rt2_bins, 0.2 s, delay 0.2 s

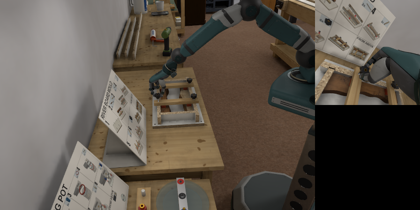R 616 398 84, -4 6 -100, 88 48 0, 14, tips 15 26 124, 15 65 125, 6 45 63. Base. Camera -182 1160 732, 61 -58 -54, -72 -69 -7

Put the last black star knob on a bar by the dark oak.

0 128 128 125 128 128 128 254 128 128 128 128 128 128 128 128 128 128 128 128
